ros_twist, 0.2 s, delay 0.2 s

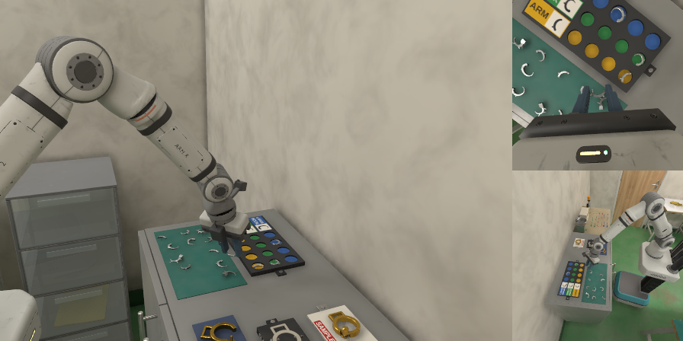R 586 324 52, 21 27 -94, 79 -61 0, 29. Base. Camera 449 -590 599, 20 92 -34, 98 -20 2

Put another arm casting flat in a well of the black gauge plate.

twist: {linear: {x: 0.076, y: 0.037, z: -0.048}, angular: {x: 0.00, y: 0.01, z: -0.02}}
gripper: {position: 0.027}
cmd_vel: {linear: {x: 0.000, y: 0.000}, angular: {z: 0.00}}
